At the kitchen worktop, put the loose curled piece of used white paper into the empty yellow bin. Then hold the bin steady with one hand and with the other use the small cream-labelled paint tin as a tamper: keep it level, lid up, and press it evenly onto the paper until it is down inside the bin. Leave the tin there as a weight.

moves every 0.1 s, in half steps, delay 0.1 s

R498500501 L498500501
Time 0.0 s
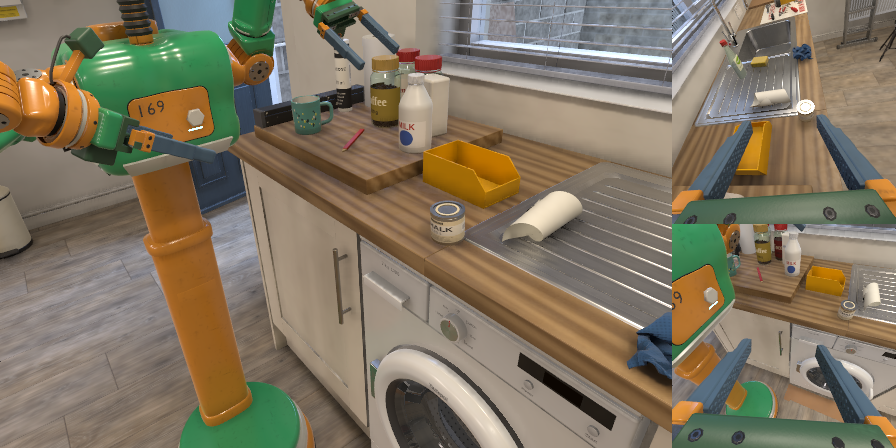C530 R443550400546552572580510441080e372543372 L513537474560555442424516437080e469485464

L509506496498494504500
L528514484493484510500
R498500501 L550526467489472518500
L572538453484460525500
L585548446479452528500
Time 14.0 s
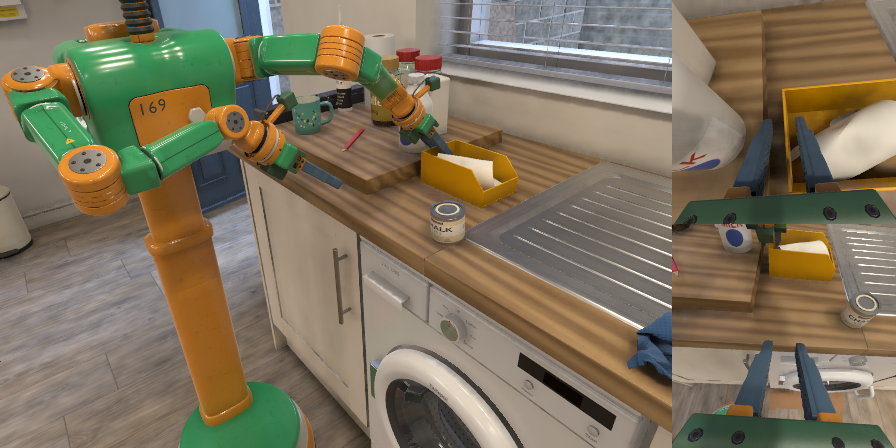C530 R488587449563564543557500418028e412554389 L554599504557572538556500417028e494529445

hold
hold
L497500500502500499472
hold
hold
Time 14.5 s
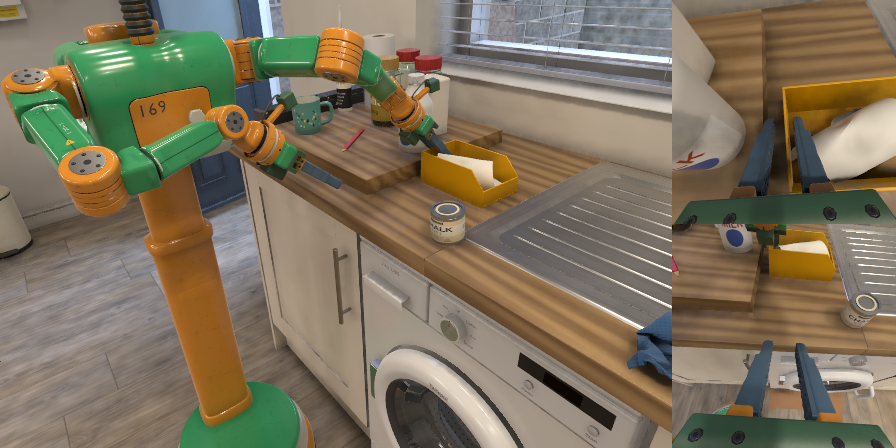C530 R488587449563564543557500418028e412555388 L554599503558572539556500417011e494530445

L497498502
L497494502500502500500
L495476496500504500500e497476500
L492456489500508500500e492456499
L492444483499520498500
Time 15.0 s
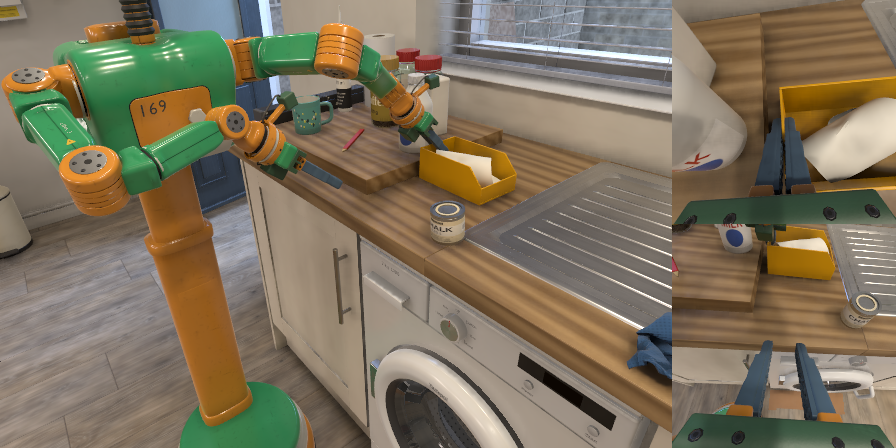C530 R488587449563565543557500418028e412555389 L554596503558572537554500416002e494529445

L493446480499532498500
L497456480499536498500
L503468480500538500500e506488511
L507476482500538500500e512490519
L507482482499538498500e516492525
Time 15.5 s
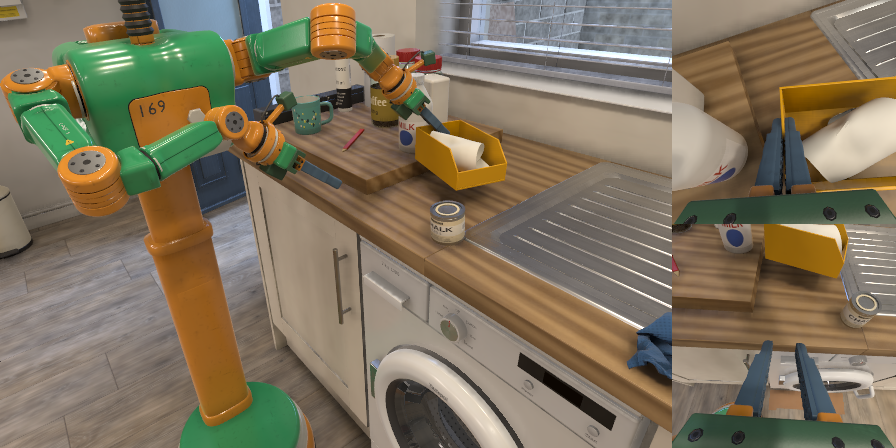C530 R488587449563564543557500418028e412555389 L553584498567572518526500403002e493521445

L507484482499536498500
L508484484499536498500
L508488484499538498500
L507490482499538498500
L507492482499538498500
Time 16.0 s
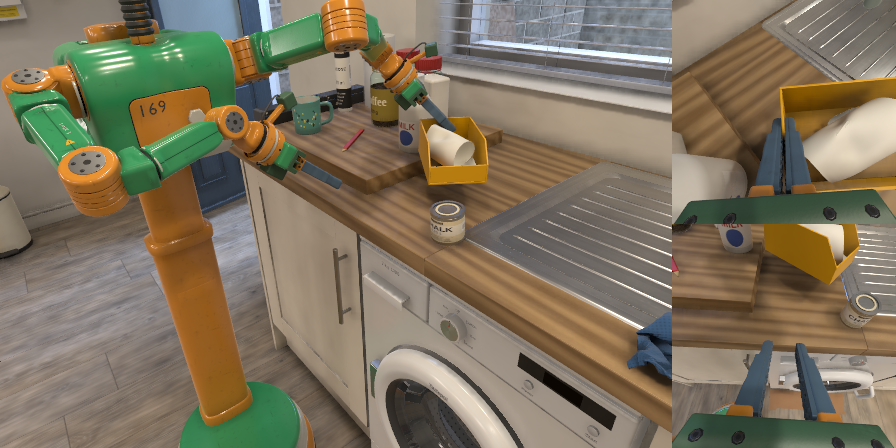C530 R488587449563564543557500418028e412555388 L556581493569572494491500400002e497520452

L504492482499538498500
L503492480499536498500
L500494477499536498500
L498496474499538498500
L496498475499538498500
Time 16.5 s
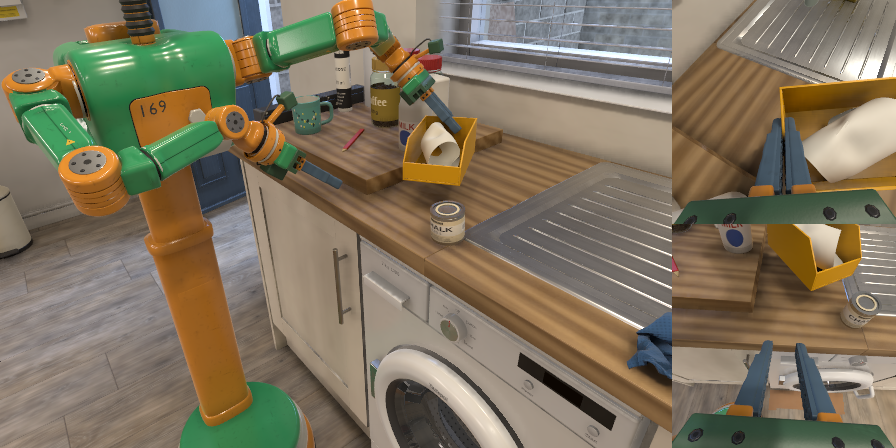C530 R488587449563564543557500418028e412555388 L557579487562572470457500410002e501521460

L495500474499536498500
L492502469499536498500
L485506464499538498500
L476512458499536498500
L456530445500532500500
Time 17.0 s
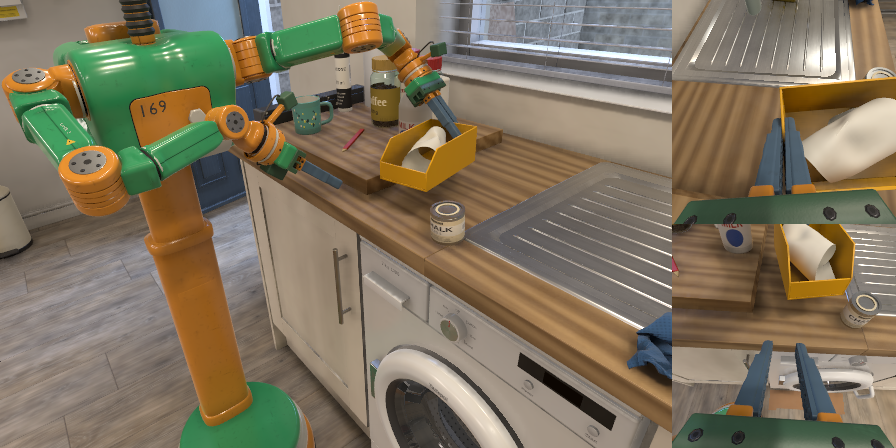C530 R488587449563564543557500418028e412555388 L555581479548572450428500431002e504523466

L440546437498528501500
L436558441498518501500e492516466
L441562452e492516469
L458554471
L476542488
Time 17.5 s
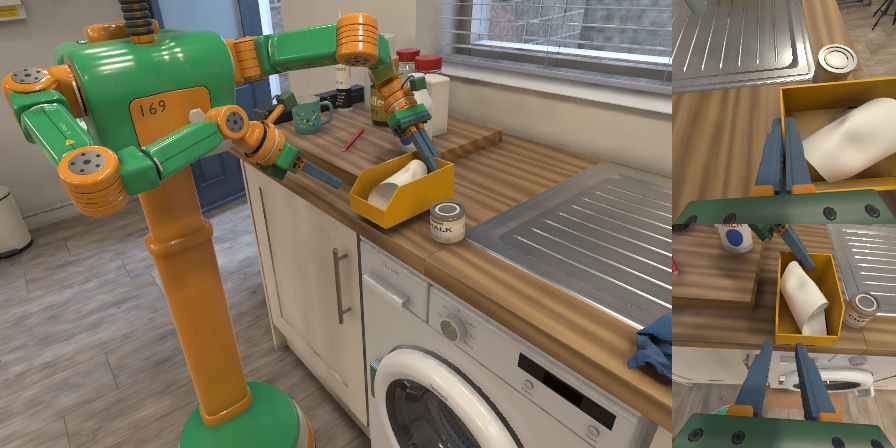C530 R488587449563564543557500418028e412555388 L542595464541571443418501443002e502527459

L489522498
L494506502501500502500
hold
hold
hold
L497498500500500500540
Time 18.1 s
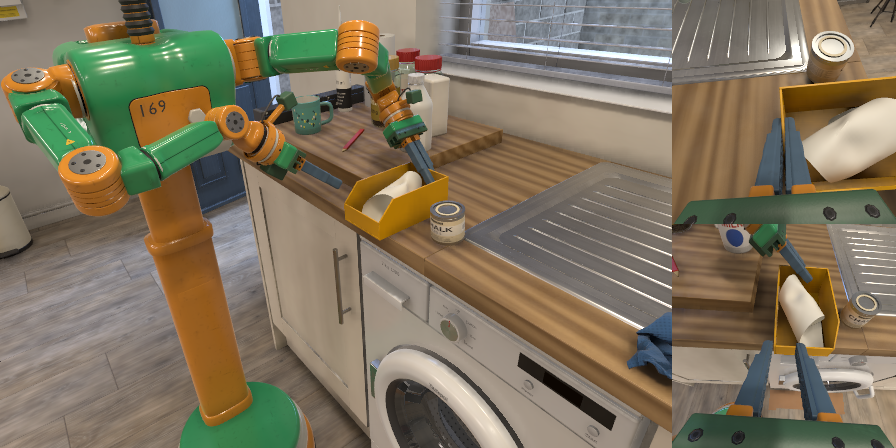C530 R488587449563564543557500418028e412555388 L540599464539572443417500444002e502530458

L497498500500500500540
L497500500500500500535
hold
hold
hold
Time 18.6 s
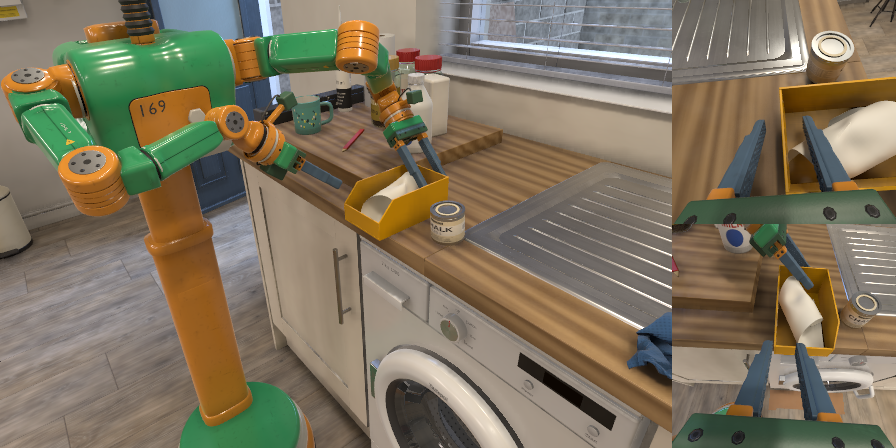C530 R488587449563564543557500418028e412555388 L540599463539572443417500444045e502530458

R498504504 L497490502
R506516515500498500500 L495470504
R513530528 L493448500
R520542540500496500500 L493430488
R524548542 L492428463501500502500
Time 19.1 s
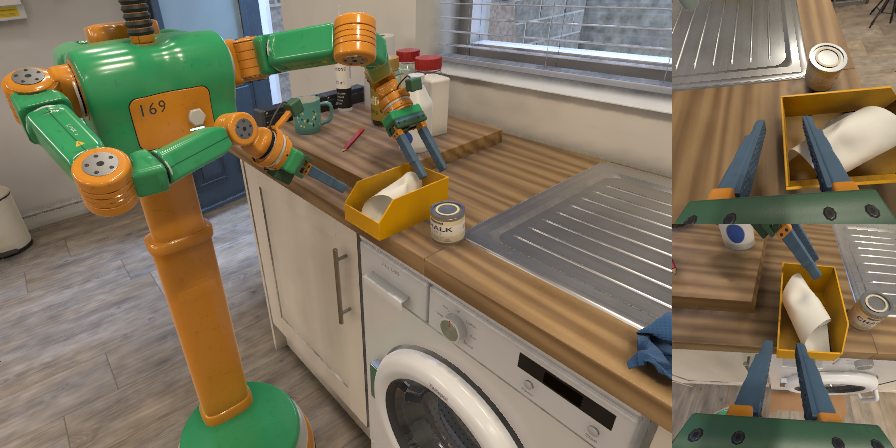C530 R491592453562565544558500418028e414556391 L539592464539572443418500443045e501526457

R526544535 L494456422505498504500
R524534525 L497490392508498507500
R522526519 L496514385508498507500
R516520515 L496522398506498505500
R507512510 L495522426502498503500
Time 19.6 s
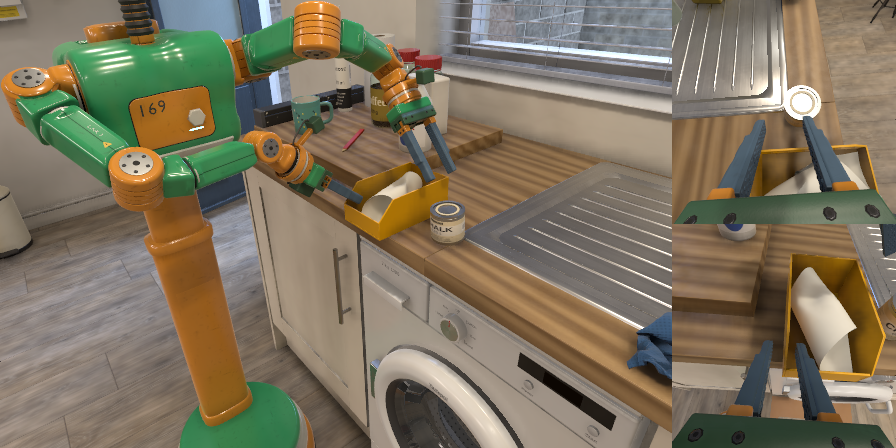C530 R498601460562565545559500419028e419560402 L539586441537578449419500442045e486520439

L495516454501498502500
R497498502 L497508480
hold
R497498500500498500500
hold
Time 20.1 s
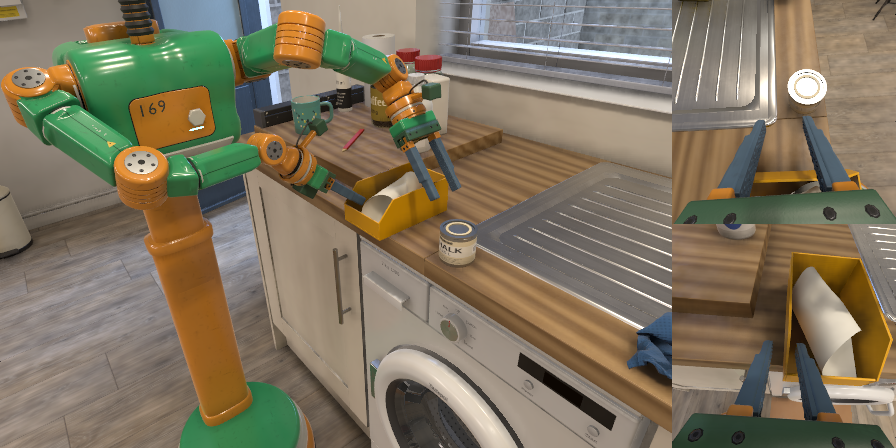C530 R499602461562564545559500419028e420561404 L539589432537579451420500441045e480522434

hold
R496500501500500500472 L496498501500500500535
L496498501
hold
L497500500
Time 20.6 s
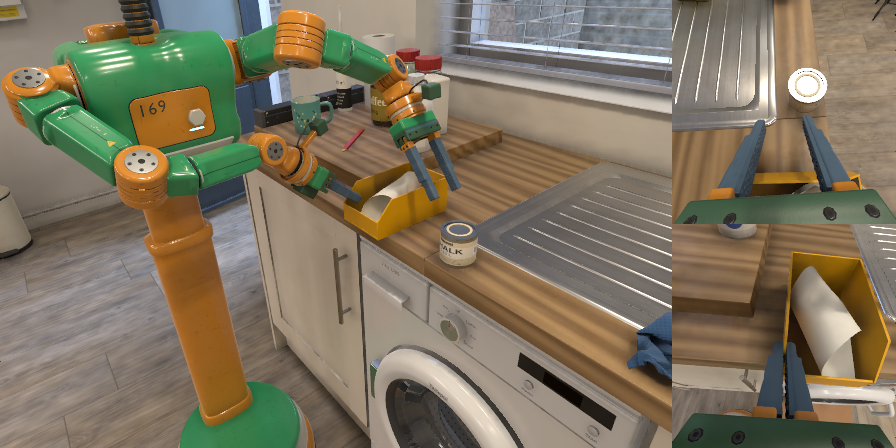C530 R499602461561565545559500419003e420561404 L539589432536579451420500441047e480522434

hold
hold
L498500494500504500500
L498504474500512500500
L498512451499520498500
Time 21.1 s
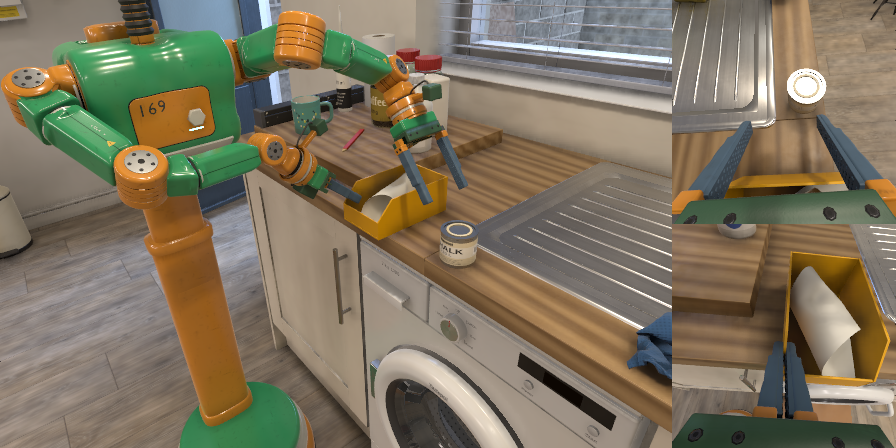C530 R499602461562565545559500419002e420561404 L539589431535579450418500442080e480522434

L500520430499528498500
L502526423500530500500
L504534442500518500500
L505542464497506500500
L508546474e515532506
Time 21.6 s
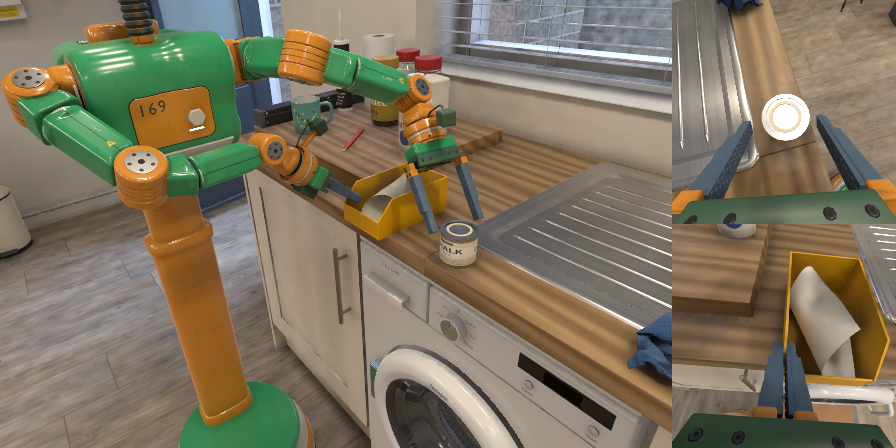C530 R499602461562565545559500419002e420561404 L540597414524579444408500460080e481528433

L509544478499500498500e513526508
L508538481
L505530486
L501516494
hold
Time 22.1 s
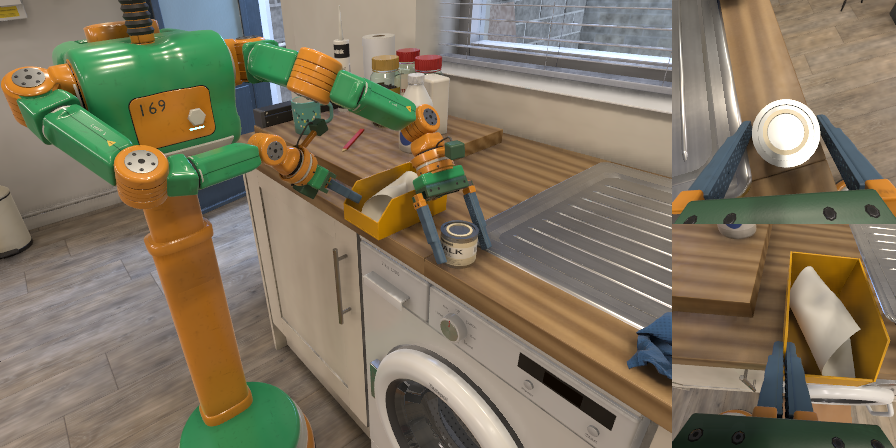C530 R499602461562565545559500419002e420560404 L542607409524579443408499461080e484535435

L497500500
hold
hold
L498498501500500500460
L497498502500500500460
L497498502500500500460
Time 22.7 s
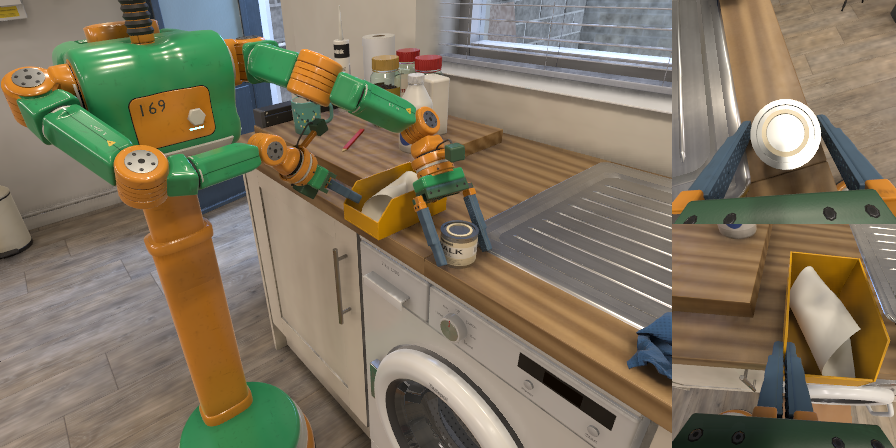C530 R499602461562565545559500419002e420560404 L542608408524579443408499461072e484536435

L497498500499500498490
L496492501499500498490
L494474505500500500490
L491452512
L486428518
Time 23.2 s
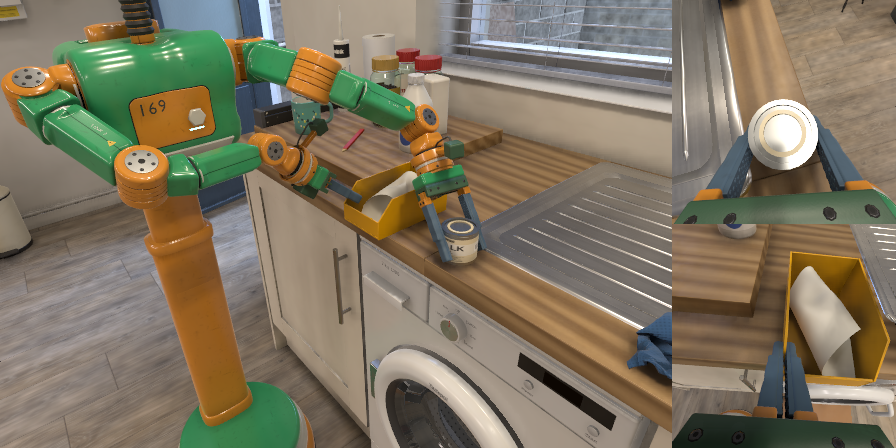C530 R499602461562565545559500420002e420560404 L542606409524579443408500460059e484535434

L482414526
L476412538
L471422552
L463444568
L457464580e504464515
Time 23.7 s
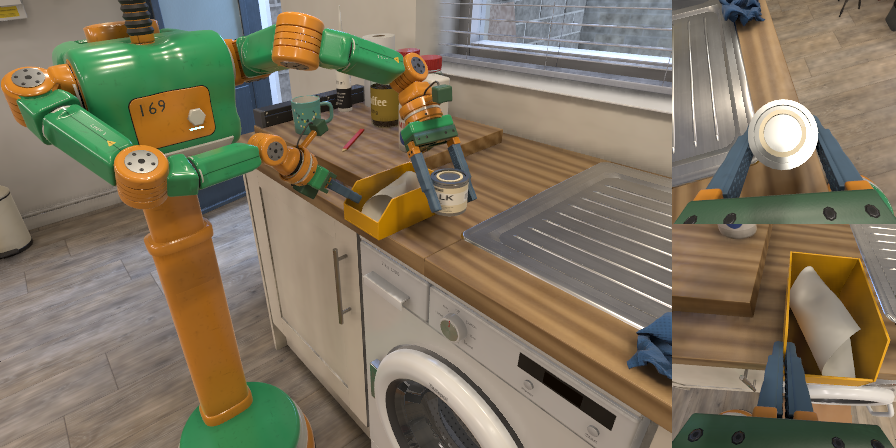C530 R499602461561565545559500420002e420560404 L538585418525579443408500460059e479521433

L455480586501498502500e512472519
L454492589e521482522
L453500588e529492526
L457504580e534496529
L467508562501500502500
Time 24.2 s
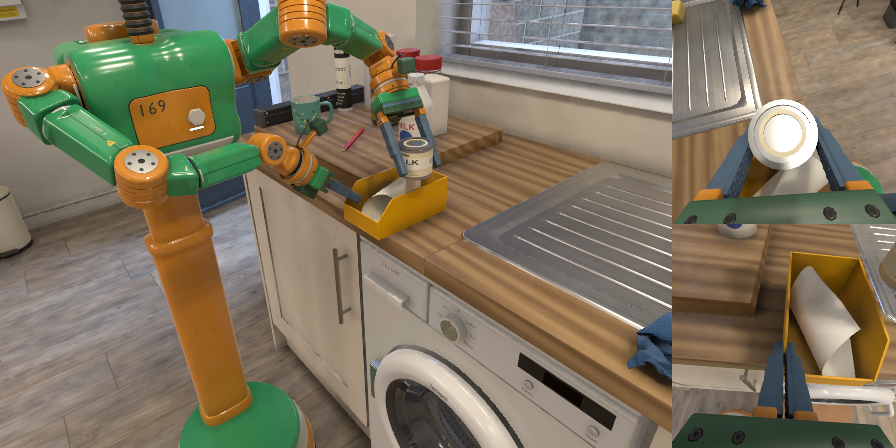C530 R499602461562565545559500419002e420561404 L527580441526578443409500458059e482514438

L478508541
L487506520
hold
hold
hold
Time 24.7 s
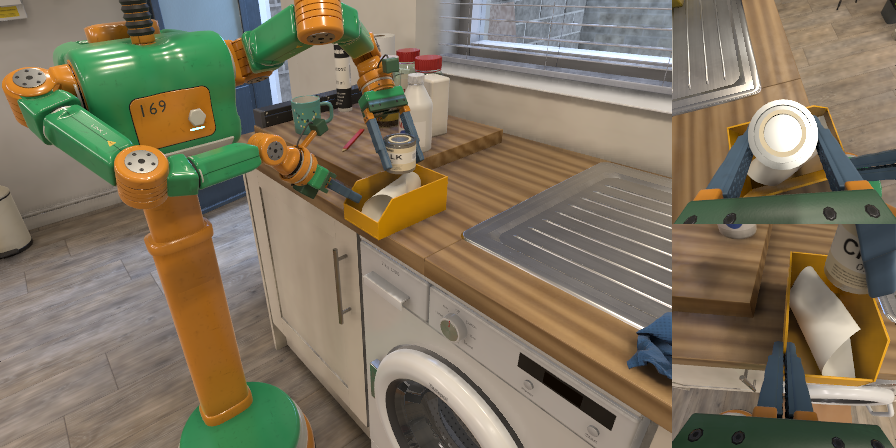C530 R499602461562565545559500419002e420561404 L523582450525579444409499458059e487515442

L491520502
L485544504
L485558504502498499500
L490562503
L494560502
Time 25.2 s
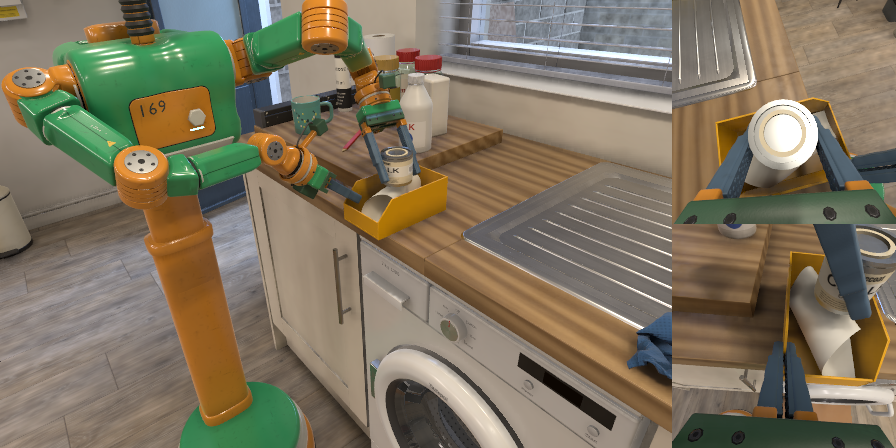C530 R499602461562565545559500419002e420561404 L521590450526579444409500458059e490520443

L495556504
L495546504
L496536501
L497534500
L498532501
